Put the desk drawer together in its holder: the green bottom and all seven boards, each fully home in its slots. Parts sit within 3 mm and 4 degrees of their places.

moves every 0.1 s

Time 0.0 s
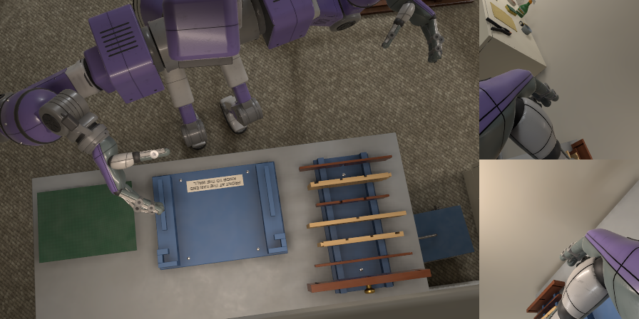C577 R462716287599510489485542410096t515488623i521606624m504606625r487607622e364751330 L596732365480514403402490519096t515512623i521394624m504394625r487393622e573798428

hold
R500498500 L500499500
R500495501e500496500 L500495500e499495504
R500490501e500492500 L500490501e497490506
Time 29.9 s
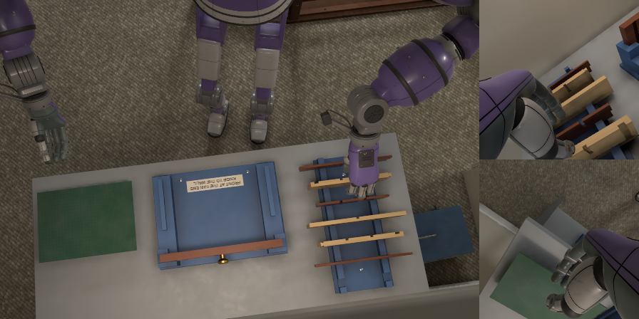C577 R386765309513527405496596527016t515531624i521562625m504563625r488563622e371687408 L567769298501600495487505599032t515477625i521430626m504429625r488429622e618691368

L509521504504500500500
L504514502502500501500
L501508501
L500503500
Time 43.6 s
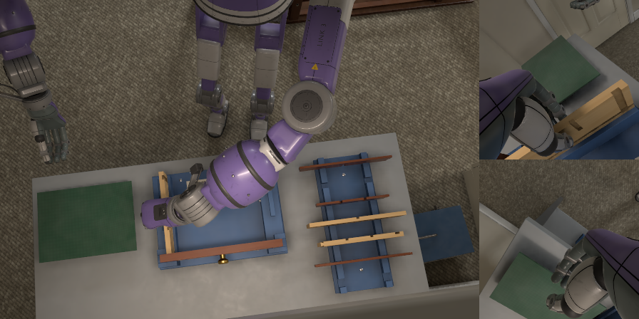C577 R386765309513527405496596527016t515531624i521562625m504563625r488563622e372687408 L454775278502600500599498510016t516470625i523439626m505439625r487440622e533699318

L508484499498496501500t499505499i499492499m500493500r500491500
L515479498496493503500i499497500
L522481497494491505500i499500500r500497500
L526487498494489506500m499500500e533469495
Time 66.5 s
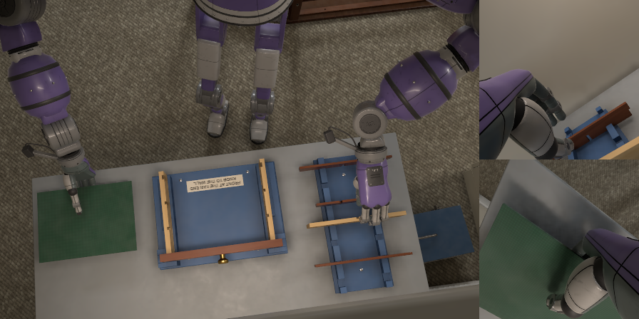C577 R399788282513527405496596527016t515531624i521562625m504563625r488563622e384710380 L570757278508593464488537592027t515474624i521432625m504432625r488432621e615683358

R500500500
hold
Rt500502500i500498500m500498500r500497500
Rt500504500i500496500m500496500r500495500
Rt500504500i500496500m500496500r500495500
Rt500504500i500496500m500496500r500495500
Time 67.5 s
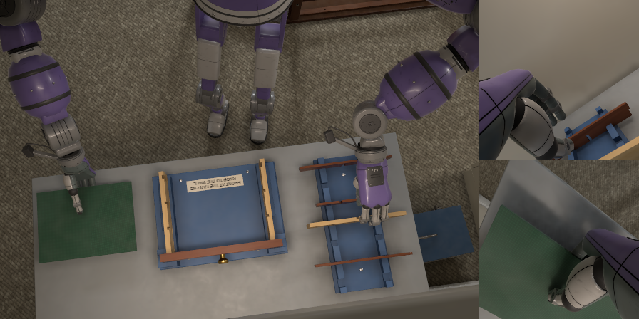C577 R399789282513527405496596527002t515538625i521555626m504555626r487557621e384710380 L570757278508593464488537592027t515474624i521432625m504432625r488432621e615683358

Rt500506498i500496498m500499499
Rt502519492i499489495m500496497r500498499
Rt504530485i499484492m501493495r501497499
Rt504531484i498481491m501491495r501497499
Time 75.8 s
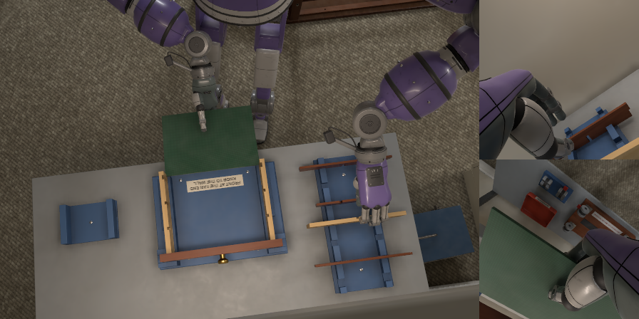C577 R476791336513488402503599488000t516540623i524553625m505554625r488555621e414746421 L570757278508593464488537592027t515474624i521432625m504432625r488432621e615683358

R500499500500500500500
hold
R500500500
R500500500
R500498500502500500500
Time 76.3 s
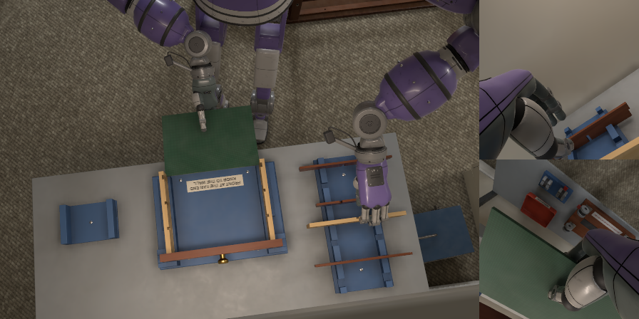C577 R476791336513488402503599488000t516540623i524553625m505554625r488555621e414746421 L570757278508593464488537592027t515474624i521432625m504432625r488432621e615683358

R500496499504500500500
R500493497505500501500
R500490495507500501500
R501490491508500501500
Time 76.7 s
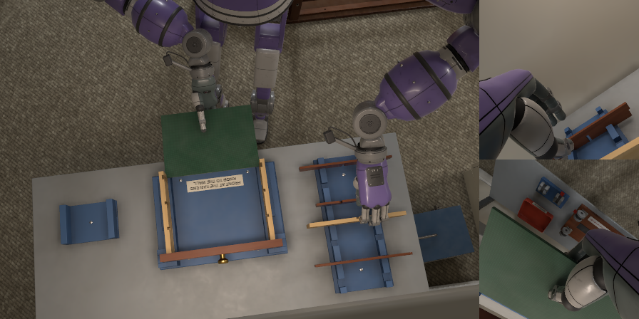C577 R476788335513496401502600496000t516540623i524553625m505554625r488555621e412745419 L570757278508593464488537592027t515474624i521432625m504432625r488432621e615683358

R502490485508500501500
R503492478506500501500
R504494471504500500500
R504496465503500500500
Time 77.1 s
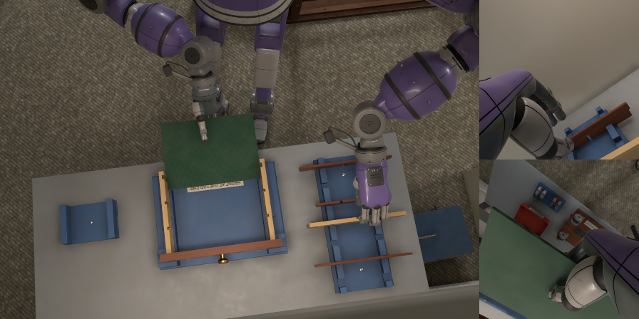C577 R477785327514505401501600505000t516540623i524553625m505554625r488555621e413747410 L570757278508593464488537592027t515474624i521432625m504432625r488432621e615683358

R505498461502500501500
R505499459503500503500
R505499459504500504500
R506499459505500505500
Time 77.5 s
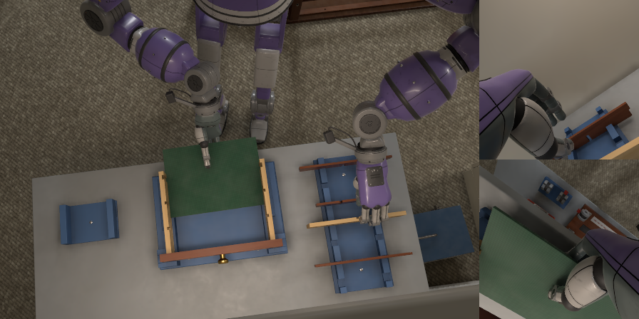C577 R480785308513511401497599510000t516540623i524553625m505554624r488555621e419749395 L570757278508593464488537592027t515474624i521432625m504432625r488432621e615683358

R506499458506500506500
R505499463506500506500t504529485
R504499469505500505500t503529485
R503499479
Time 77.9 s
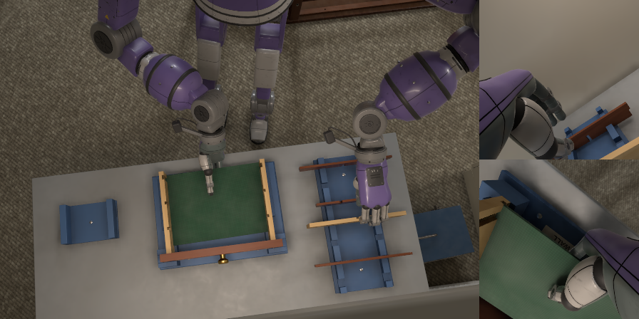C577 R482785292512519403489598518000t517540623i524554625m505553624r488554620e427747380 L570757278508593464488537592027t515474624i521432625m504432625r488432621e615683358

R501500487501500501500t501529485
R500500493
R500500496t500529485
hold
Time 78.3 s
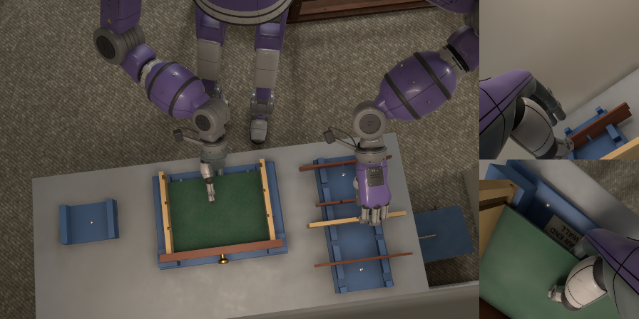C577 R483785288512520403488597519000t517541623i524554626m505553624r488554620e428746377 L570757278508593464488537592027t515474624i521432625m504432625r488432621e615683358

hold
hold
Rt501515494i497490496m500496498 L501504498504500501500
Rt501500500i500499500m500499500r500499500 L502508496508500502500
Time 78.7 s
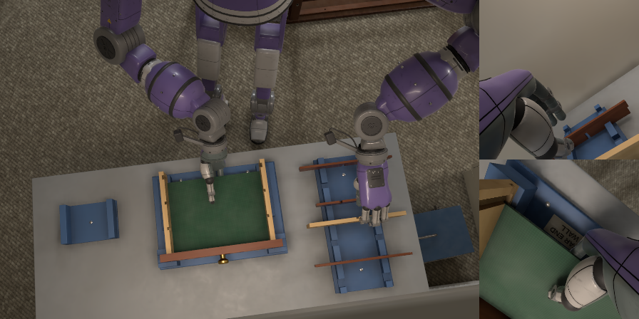C577 R483785288512520403488597519000t517540624i524554626m505554624r488554620e428746377 L570758277507594468487533594027t515474624i521432625m504432625r488432621e615683358

Rt500499500i500501500m500501500r500501500 L503512494513500503500
Rt500499500i501501500m500502500r500502500 L504517492518500503500
R500500499t500499499i500502499m500502499r500503500 L503522491519500504500
Rt500498500i500502500m500503500r500504500 L502525493516500504500
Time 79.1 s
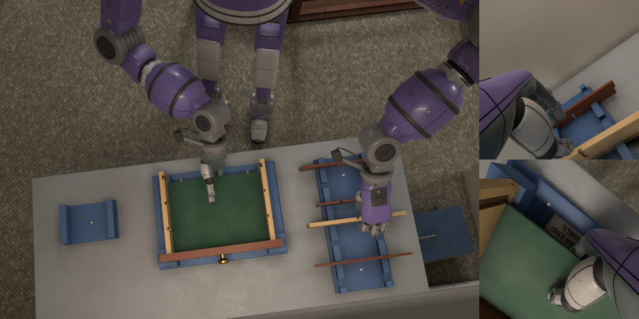C577 R483785287512520403488597519003t517538623i525557625m505556624r488556620e428746377 L571767275502600492486508599027t515474624i521432625m504432625r488432621e612682352

Rt499493500i499507499m500506500r500506501 L502526496510500502500
R500500503i498506500m500505501 L501527499505500501500
R499500510t499496501i498504500m500504501r500504501 L500521500502500501500
R497500519i498501500 L500512500501500500500
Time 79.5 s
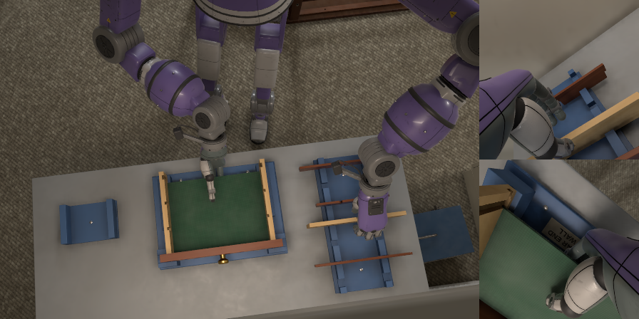C577 R482785291512521403488597519016t516531624i522563625m505562625r488562621e428747378 L572777275500600500486500599027t515474624i521432625m504432625r488432621e608684347

R496499529m499501500 L501505500
R494498536e488505526
R486498535
R478497529
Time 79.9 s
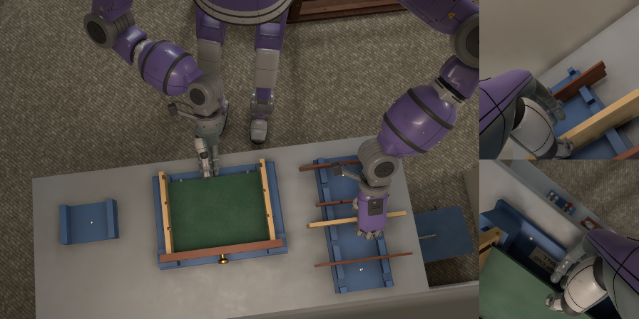C577 R478784305512521403488597519016t516531625i522562625m504562625r488563622e421748388 L572777275500600500486500599027t515474624i521432625m504432625r488432621e607685346

R467495521
R457494514t499500500 L499500500
R452494511
R450493509
